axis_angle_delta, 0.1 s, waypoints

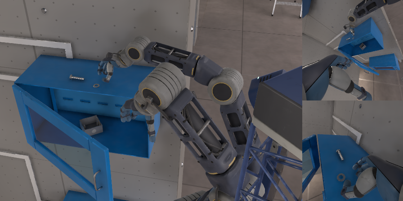R 741 180 1499, 7 54 -84, 99 -12 0, 22, tips 14 16 90, 14 63 91, 5 37 62, -9 34 55. L 263 289 1648, 0 0 -100, -100 0 0, 81, tips 13 10 103, 18 -89 104, 3 -89 105, -11 -90 102. Camera -332 642 2234, 68 -44 -59, -54 -84 0

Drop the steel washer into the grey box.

right position: 0.4 1.5 -2.0; rotation: 0.35 -0.80 0.48 0.6; gripper: 2.1; thumb: 0.0 0.0 0.1; index: 0.0 -0.1 0.0; middle: 0.0 0.0 0.0; ring: 0.0 0.0 0.1
left position: 0.0 0.0 0.0
